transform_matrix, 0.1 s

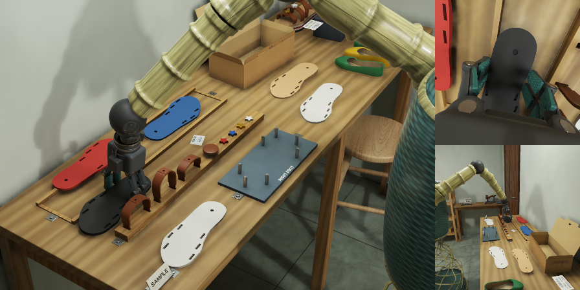R 818 115 25, 14 -2 -99, -97 19 -14, 73. Base. Camera 41 1175 1080, 36 -73 -58, -90 -44 0
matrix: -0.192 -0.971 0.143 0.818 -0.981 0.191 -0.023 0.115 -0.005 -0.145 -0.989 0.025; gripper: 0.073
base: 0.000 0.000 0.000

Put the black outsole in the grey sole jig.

matrix: -0.192 -0.971 0.144 0.817 -0.981 0.191 -0.024 0.115 -0.005 -0.146 -0.989 0.029; gripper: 0.064
